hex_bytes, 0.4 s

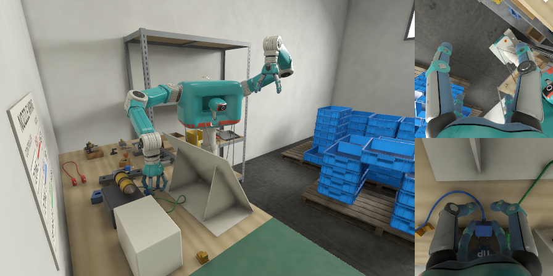R -225 463 740, 0 100 0, -11 0 -99, 39, tips 0 -25 123, 25 0 123, 0 28 124, -28 0 124. L 307 77 1026, 0 100 0, -92 0 -38, 126, tips 0 73 123, 73 0 123, 0 -73 123, -73 0 123. Base. Camera 510, 0 30 95, 100 1 0

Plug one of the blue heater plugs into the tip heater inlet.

79D8697F2800800800CE6800800800800800800800800800800800800800800800800800800000800800800800800800800800800800800800800800800
